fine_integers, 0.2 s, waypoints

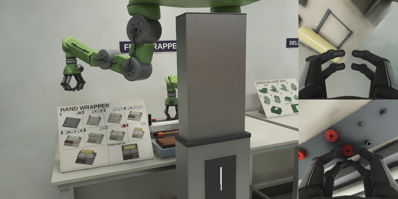R 567 -127 69, 0 -1 -100, -51 -86 1, 20, tips 19 -19 146, 18 17 146, -18 5 145, -18 -5 145. L 497 493 311, 0 0 -100, -57 82 0, 14, tips 18 15 131, 18 -15 131, -18 -15 130, -18 15 131. Base. Camera -934 522 462, 94 -31 -15, -32 -95 -4
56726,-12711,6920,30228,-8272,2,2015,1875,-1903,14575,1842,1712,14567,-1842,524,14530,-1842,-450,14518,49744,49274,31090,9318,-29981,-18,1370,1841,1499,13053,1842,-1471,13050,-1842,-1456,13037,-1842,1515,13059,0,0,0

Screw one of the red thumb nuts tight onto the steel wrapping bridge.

56718,-12727,9587,30229,-8329,-15,562,1861,257,13641,1842,-1325,13037,-1842,-2299,12662,-1842,2423,12638,49745,49277,31082,9319,-29983,-28,1373,1841,1534,13051,1842,-1448,13042,-1842,-1467,13030,-1842,1534,13051,21,35,3
